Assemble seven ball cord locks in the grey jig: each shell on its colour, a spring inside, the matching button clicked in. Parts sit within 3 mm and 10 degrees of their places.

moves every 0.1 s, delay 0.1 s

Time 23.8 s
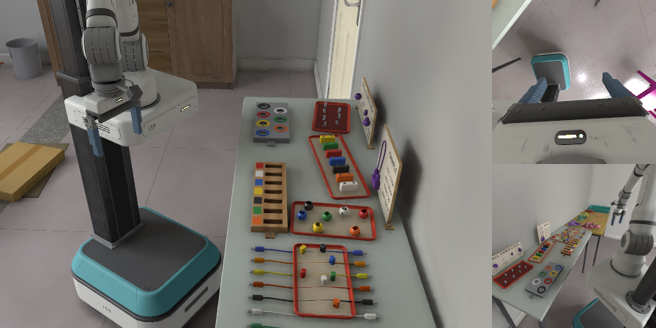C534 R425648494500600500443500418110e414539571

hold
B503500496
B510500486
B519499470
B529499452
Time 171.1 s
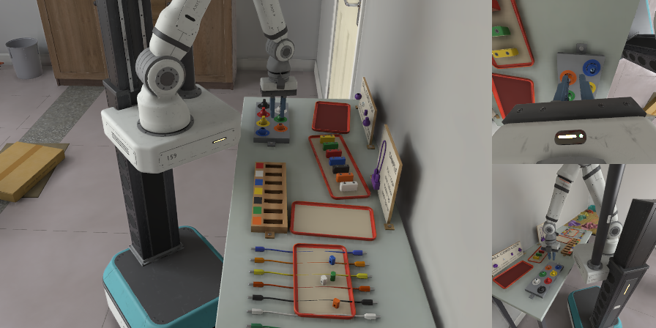C534 R523691605500600500401500489020e488550590

R510500443499495500500
R511500443499495500500
R511501443499495500500
R511501442500495500500
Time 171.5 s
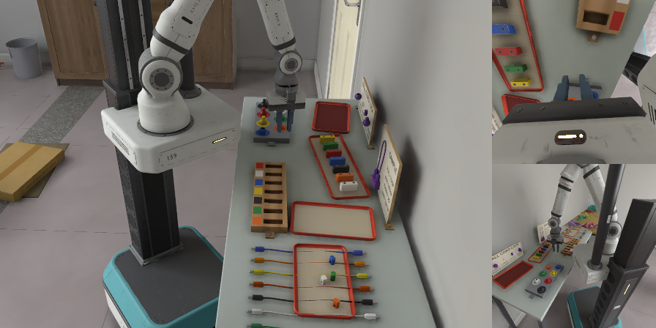C534 R528691579500600501402500481020e491549573

R510500442500495500500
R510500442499495500500
R511500443499494500500
R511500443499494500500
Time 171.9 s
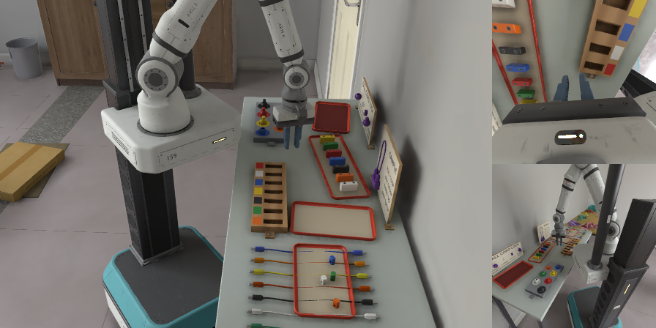C534 R532691555500600501404500474020e493550559

R511500442499495500500
R510501442499495500500
R511501442499495500500
R511500442499495500500
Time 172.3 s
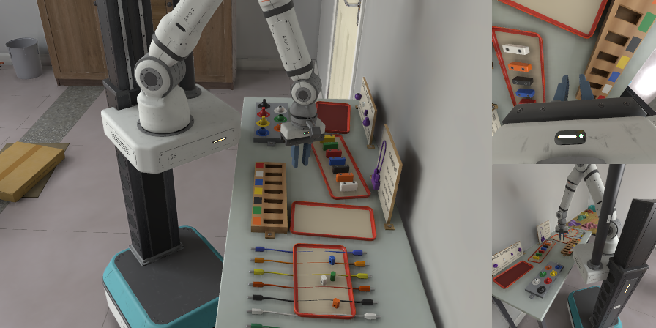C534 R537691532500600500406500467020e494552546

R511500443500495500500
R511500443500495500500
R510501443499495500500
R510501443499495500500
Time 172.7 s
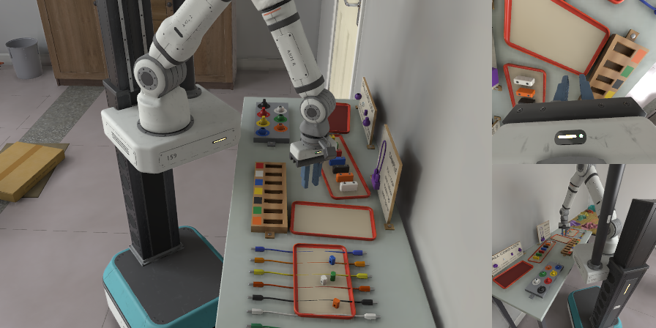C534 R541691511500600501408500461020e495556536

R510500443499495500500
R510500443500495500500
R510501443500495500500
R510503443499495500500
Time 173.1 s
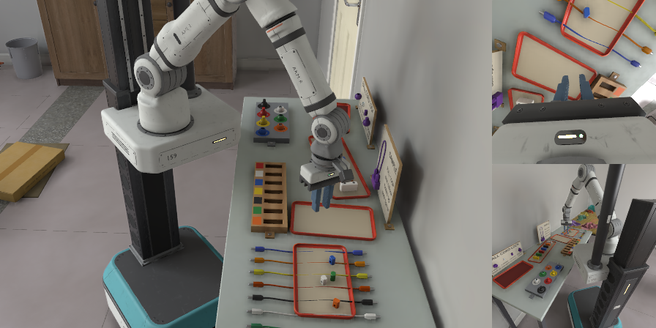C534 R545691487500600501411500454020e497563524

R510506445499495500500
R508514451499495499500
R506522460500495499500
R504525477500496500500
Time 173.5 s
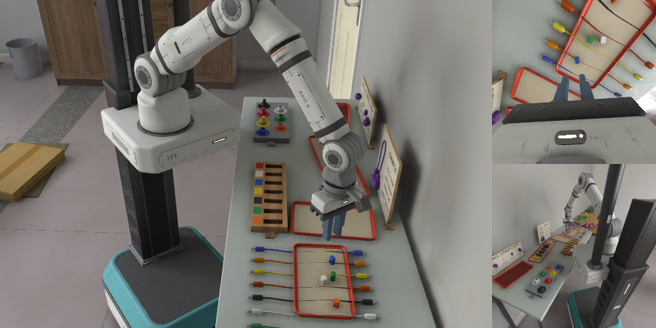C534 R550697464500600501415500447020e499576509

R502523492499497500500
R501513500
hold
R500500500
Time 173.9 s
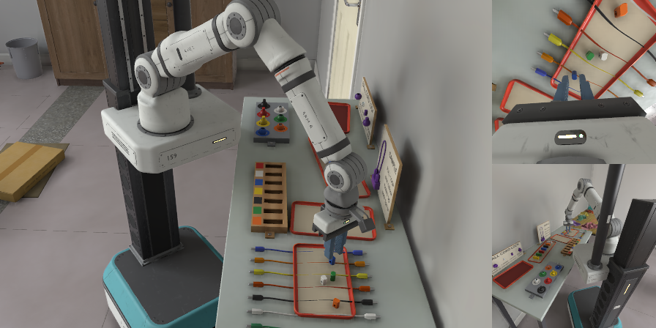C534 R550703462500600500417500444020e501581507

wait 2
R500504500
R500508500
R500510500
R500508500
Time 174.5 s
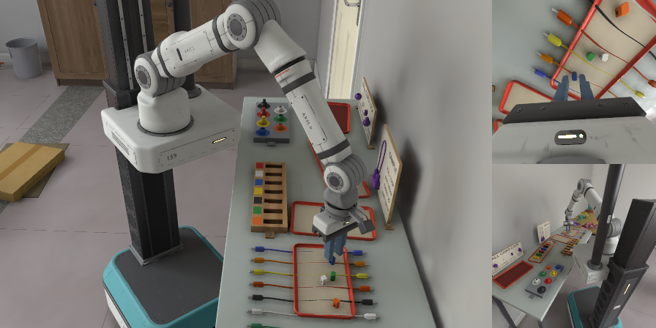C534 R550704462500600500417500445020e502582506

R499504500
hold
R500500500
R500500500500500500480
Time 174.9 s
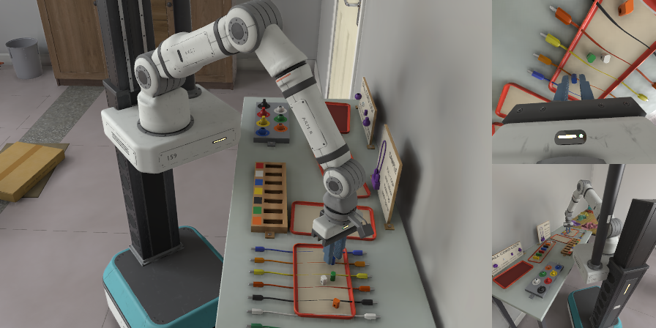C534 R550707461500600500417500445020e502583506

hold
hold
hold
hold
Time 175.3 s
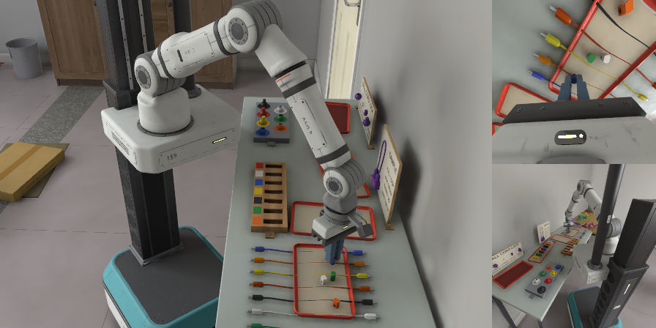C534 R550707461500600500417500445009e502583506

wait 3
R500490500
R500478502500501500500
R498466513500503500500
R496464526500505500500
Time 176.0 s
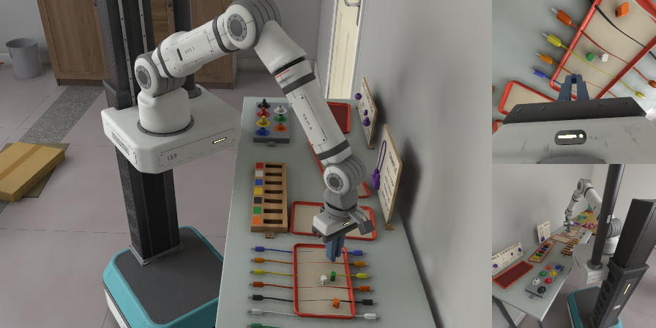C534 R550701462500600500416500445009e500578509

R493473541500505500500
R491485552501506500500
R490495557501506501500
R490498558500506501500
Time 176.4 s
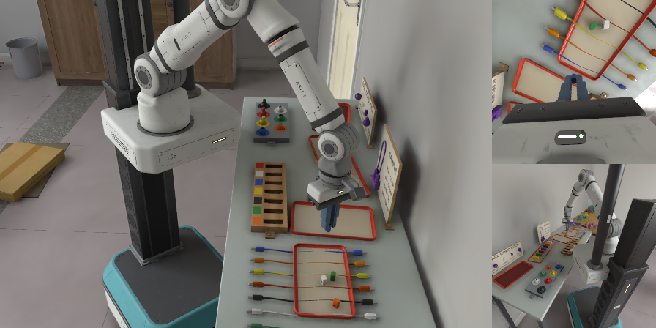C534 R547692477501600500413500451009e497567518

R490500558500506500500
R490500558501506500500
R489500557501506500500
R489499557500506500500
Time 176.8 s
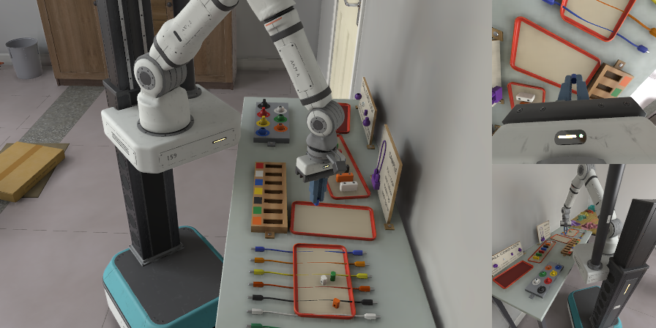C534 R543691501500600500409500459009e496559530

R489499558500506500500
R490499558501506500500
R489500558501506500500
R489500557501506500500
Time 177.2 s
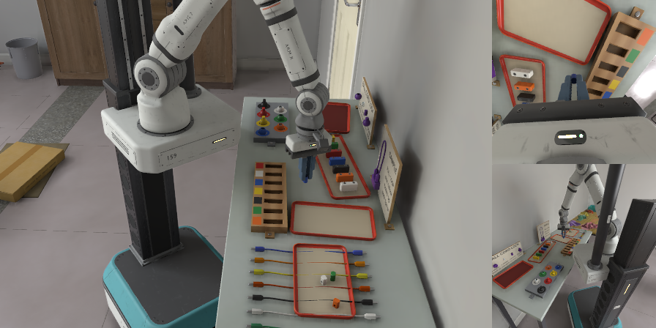C534 R537691528500600500405500469009e494552546

R489500558500506500500
R489500558500506500500
R488500558501506500500
R488500557501506500500
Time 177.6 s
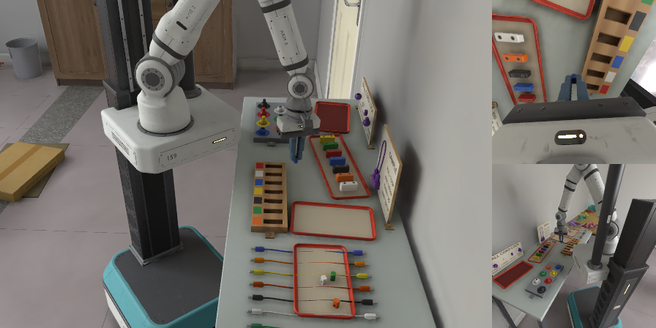C534 R533691549500600499403500476009e493550556

R487499557501506500500
R487499558500506500500
R486500558500506500500
R486500557501506500500
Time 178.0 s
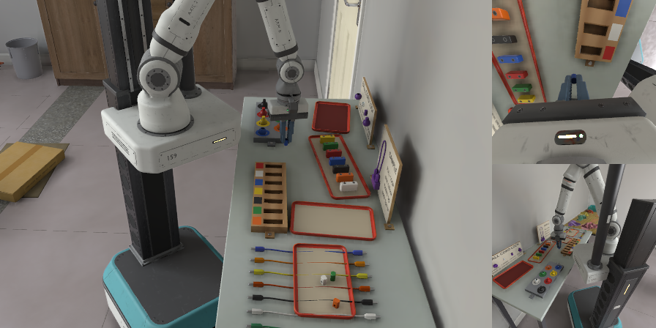C534 R526691575500600499401500486009e490548573

R483500556501506500500
R479500555501507500500
R475503551501506500500
R473506545501506500500
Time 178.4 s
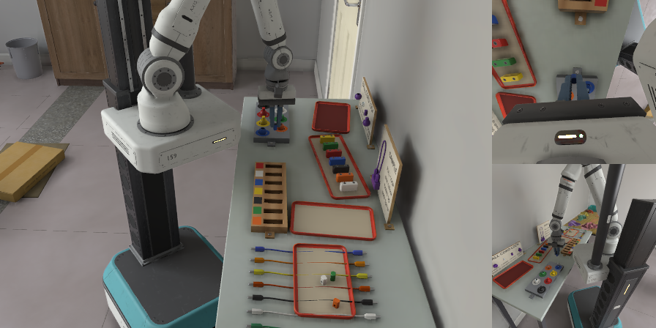C534 R518692598500600499400500495009e486548586

R481513529
R491517514501503500500
R499513504
R501505501500501500500
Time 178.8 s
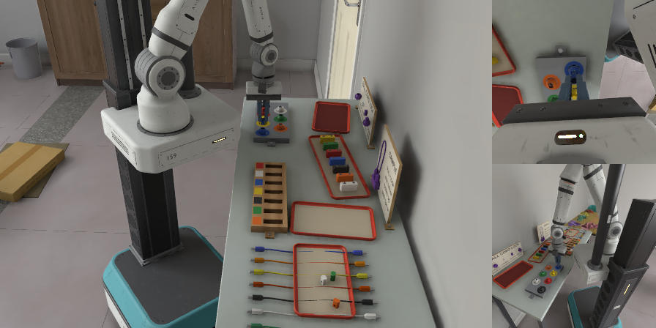C534 R511697608500600500400500500009e487551594

R500500500
hold
hold
R500505499
